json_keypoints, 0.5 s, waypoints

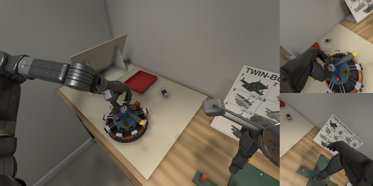R 527 -231 1074, 0 0 -100, 100 0 0, 96, tips 15 -12 123, 21 106 124, 4 106 125, -13 107 122, -28 104 102. L 480 167 1003, 1 0 -100, -100 0 -1, 38, tips 15 -20 124, 24 -73 125, 6 -73 125, -10 -40 67, -22 -39 60. Base. Camera 282 -156 1398, 51 53 -68, 67 -74 -8
{"right": {"points": [527.7, -231.5, 1194.1, 469.5, -231.4, 1074.2, 585.5, -231.4, 1074.0], "thumb": [14.9, -12.0, 123.1], "index": [21.1, 105.6, 124.2], "middle": [3.9, 106.3, 125.3], "ring": [-12.5, 106.7, 121.6], "little": [-28.2, 104.4, 102.2]}, "left": {"points": [479.5, 166.6, 1123.4, 451.4, 167.2, 1003.2, 509.0, 167.0, 1003.6], "thumb": [14.7, -20.4, 124.4], "index": [23.8, -72.9, 125.4], "middle": [6.3, -73.0, 125.4], "ring": [-9.7, -40.2, 66.6], "little": [-21.6, -39.4, 59.6]}, "base": [0.0, 0.0, 0.000]}

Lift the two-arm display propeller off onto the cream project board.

{"right": {"points": [527.7, -231.3, 1194.1, 469.5, -231.2, 1074.2, 585.5, -231.2, 1074.0]}, "left": {"points": [480.7, 167.8, 1090.6, 452.0, 168.1, 970.5, 509.7, 167.9, 970.6], "thumb": [14.5, -20.2, 124.4], "index": [23.8, -72.5, 125.4], "middle": [6.3, -72.9, 125.4], "ring": [-9.8, -40.6, 65.9], "little": [-21.3, -39.2, 59.0]}}
